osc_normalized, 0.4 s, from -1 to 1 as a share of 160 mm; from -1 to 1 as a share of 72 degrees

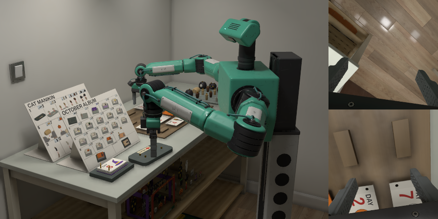R 533 -670 71, 1 1 -100, 85 -52 0, 85. L 457 405 252, 0 0 -100, 0 100 0, 110. Base. Camera 453 1839 876, -2 -95 -32, -100 2 0

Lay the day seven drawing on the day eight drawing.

[0.063, -0.325, -0.006, 0.000, 0.000, 0.000, -0.55, 0.000, 0.000, 0.000, 0.000, 0.000, 0.000, -1.00, 0.000, 0.000, 0.000]
